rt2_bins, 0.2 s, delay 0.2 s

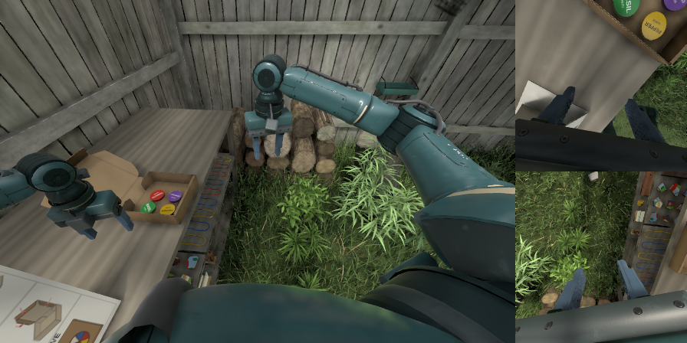R 481 -224 1082, 0 -1 -100, 16 99 -1, 50. L 481 222 966, 0 0 -100, -14 -99 0, 78. Base. Camera 105 -32 1406, 67 -29 -69, -39 -92 0

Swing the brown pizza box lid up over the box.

0 128 128 128 128 128 128 138 128 128 128 128 128 128 75 131 120 132
